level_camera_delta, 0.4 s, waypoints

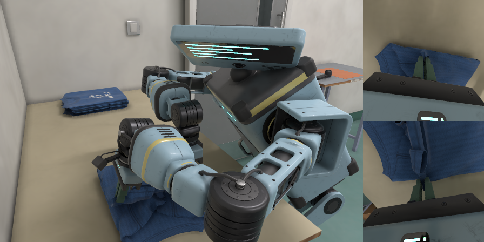R 15 490 677, 1 100 0, -44 0 90, 8. L -170 489 587, -30 95 2, -42 -15 90, 5. Base. Camera 572, 0 41 91, 100 0 0

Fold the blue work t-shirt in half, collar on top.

R510525480500500500498 L511525479502500501501 B500500500
